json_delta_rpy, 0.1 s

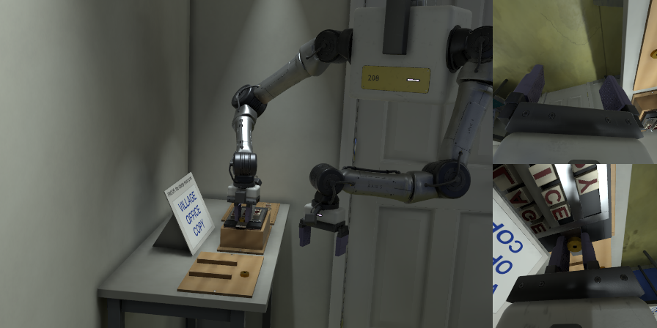R 292 -386 98, 0 0 -100, -39 92 0, 22. L 448 -2 139, 0 0 -100, 0 -100 0, 94. Base. Camera 1644 666 612, -78 -60 -19, -62 79 3

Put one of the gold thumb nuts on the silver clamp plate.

{"right": {"position": {"x": -0.7, "y": 0.1, "z": -0.1}, "rotation": {"roll": 0.0, "pitch": 0.1, "yaw": -12.0}, "grip": 0.01}}
